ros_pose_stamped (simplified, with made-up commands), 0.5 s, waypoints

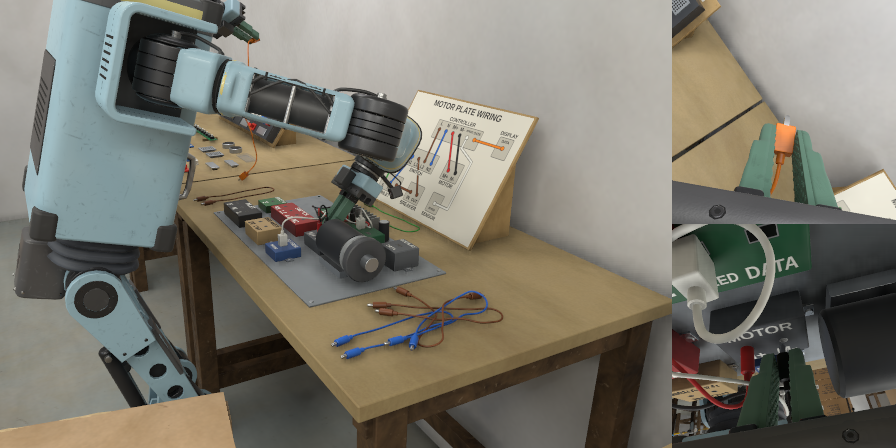R 357 -180 62, -63 0 -78, 0 -100 0, 11. L 415 409 399, 83 22 -52, 49 -73 48, 16. Base. Camera -190 -1262 518, 43 83 -35, 89 -46 0
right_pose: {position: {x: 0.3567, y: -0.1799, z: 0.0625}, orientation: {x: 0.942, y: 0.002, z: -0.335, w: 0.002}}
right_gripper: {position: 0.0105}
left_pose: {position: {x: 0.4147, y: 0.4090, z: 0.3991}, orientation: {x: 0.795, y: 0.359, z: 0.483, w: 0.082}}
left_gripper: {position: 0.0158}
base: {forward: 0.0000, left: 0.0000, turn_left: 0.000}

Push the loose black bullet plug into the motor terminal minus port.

right_pose: {position: {x: 0.3565, y: -0.1800, z: 0.0565}, orientation: {x: 0.942, y: 0.002, z: -0.334, w: 0.002}}
right_gripper: {position: 0.0004}
left_pose: {position: {x: 0.4146, y: 0.4088, z: 0.3993}, orientation: {x: 0.794, y: 0.359, z: 0.483, w: 0.082}}
left_gripper: {position: 0.0000}
